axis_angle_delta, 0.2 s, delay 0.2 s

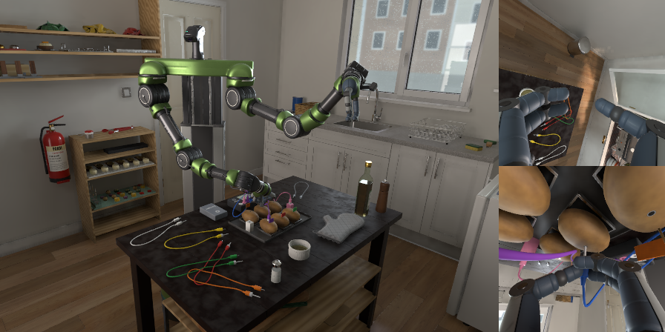R 279 353 849, -63 11 -77, 0 -99 -14, 0, tips 0 -7 127, 12 -2 128, -12 13 132. L 695 610 1355, 62 -11 -78, 68 -43 60, 34, tips 0 26 129, 12 -25 130, -12 -25 130. Base. Camera 1802 280 1549, -95 0 -32, -1 100 2

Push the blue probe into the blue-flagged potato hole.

right position: 0.0 0.0 -0.4; rotation: -0.88 -0.43 -0.18 0.1; thumb: 0.0 1.5 -1.1; index: 0.0 -1.0 -0.7; middle: 0.0 -1.8 -1.2
left position: 0.0 0.0 0.0; gripper: 3.4; thumb: 0.0 0.0 0.0; index: 0.0 0.0 0.0; middle: 0.0 0.0 0.0
base: 0.0 0.0 0.0
